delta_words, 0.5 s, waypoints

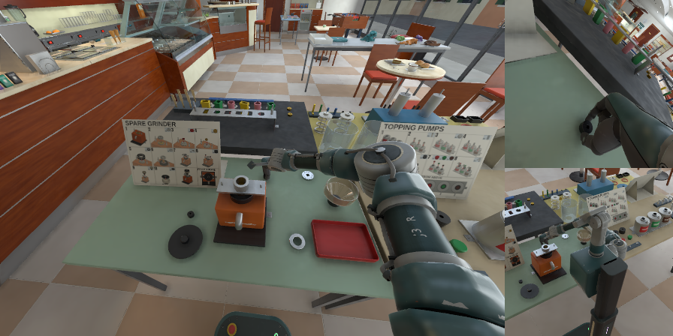R 64 617 544, 0 100 0, -17 0 99, 10, tips 13 30 124, 16 64 125, 6 45 63, -10 43 56, -22 41 51. Base. Head 6 46. Camera 636, 0 72 69, 100 0 0

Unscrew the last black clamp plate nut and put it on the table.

R down 8 tipaway 0 close 10t503516495i502483495m500500500r500499500l501499500 B500500500 E500497
